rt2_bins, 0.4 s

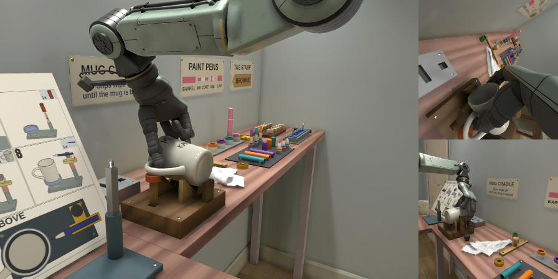R 504 -421 108, -25 32 -91, -45 -87 -18, 95, tips 19 -1 149, 31 113 150, 8 113 150, -14 48 80. Base. Camera 513 215 299, -13 -96 -23, -99 13 3

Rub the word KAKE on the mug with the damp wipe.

0 127 128 159 126 127 128 44 128 128 128 128 128 128 128 128 128 128 128 128 128 128 128
